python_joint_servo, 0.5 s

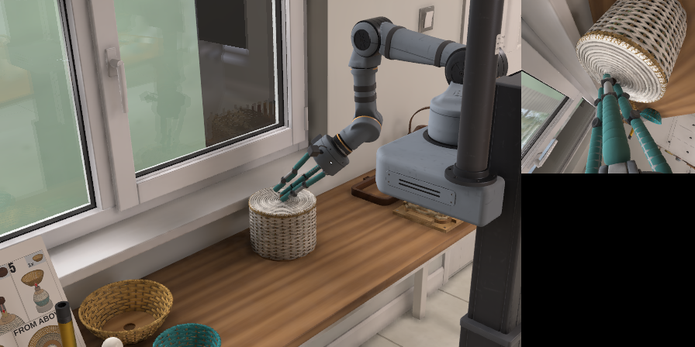R joints 68 -66 76 109 -27 -62 102, 582 8 167, 54 54 -65, -45 -46 -76, 25. Torso joints 930. Base. Camera -595 1161 929, 68 -62 -39, -69 -73 -4
arm.servo_j([1.180, -1.158, 1.330, 1.897, -0.465, -1.089, 1.785])
arm.gripper.move(0.025)
torso.move(0.930)
base.move(0.000, 0.000, 0.000)

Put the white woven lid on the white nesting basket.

arm.servo_j([1.239, -1.166, 1.102, 2.102, -0.533, -1.063, 1.796])
arm.gripper.move(0.067)
